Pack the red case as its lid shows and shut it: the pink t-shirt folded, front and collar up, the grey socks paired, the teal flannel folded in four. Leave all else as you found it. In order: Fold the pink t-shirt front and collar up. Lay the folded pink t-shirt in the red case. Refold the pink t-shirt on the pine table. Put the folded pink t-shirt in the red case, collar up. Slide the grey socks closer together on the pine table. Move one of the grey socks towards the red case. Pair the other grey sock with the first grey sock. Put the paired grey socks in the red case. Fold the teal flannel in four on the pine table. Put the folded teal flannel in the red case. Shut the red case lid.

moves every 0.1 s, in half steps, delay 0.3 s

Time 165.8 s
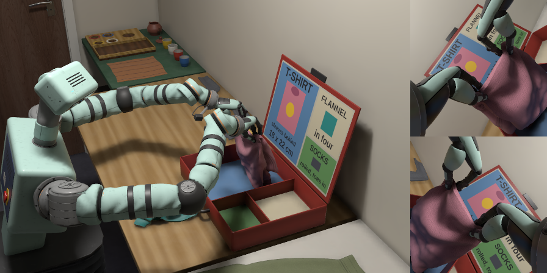C530 R533725627539590521561458567002t514530605i518544606m506546605e483711531 L522725652542590514409542505002t513469605i518454606m501455605e421716684

R474520489 L473520491499500504500
R483512494497498503500 L483512494499500504500
R490504497
L496498499499500502500
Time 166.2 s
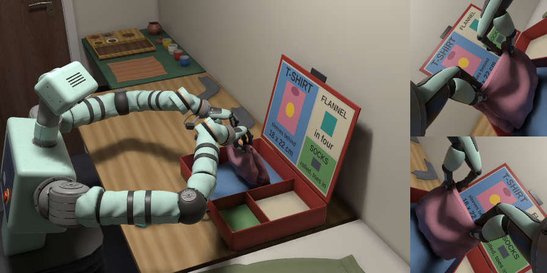C530 R526732624537591520562460567002t514530605i518544606m506546605e483715527 L515732650540591512408540504002t513469605i518454606m501455605e418720687

hold
hold
hold
hold
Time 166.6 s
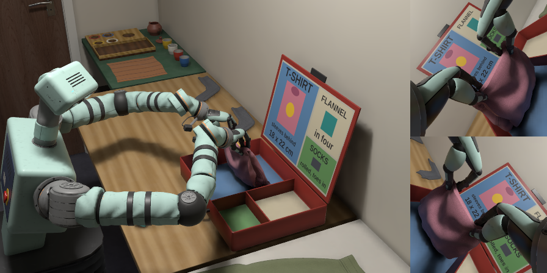C530 R525733624535592519562462568002t514530605i518544606m506546605e483715527 L514733649538592512408538504002t513469605i518454606m501455605e417720688

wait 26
R491504496499500504500 L491504496499500504500
R484512492497500510500 L483512494496500507500e499498504
R476522488495500511500 L473522491495500511500
R467530485495500513500 L466530489495500513500
R461536484494500515500 L460536486494500515500
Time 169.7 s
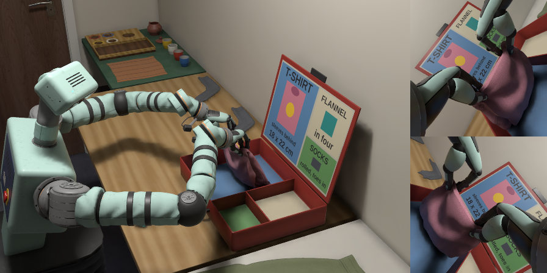C530 R523735623532593518564465569002t514530605i518544606m506546605e483715526 L513735649536593511407535503002t513469605i518454606m501455605e417720688

R459538481494500515500e499504489 L456538485494500517500
R459536481492500514500 L458536485494500517500
R463532484492500516500 L464532487494500515500
R469528486494500517500 L468526488494500515500
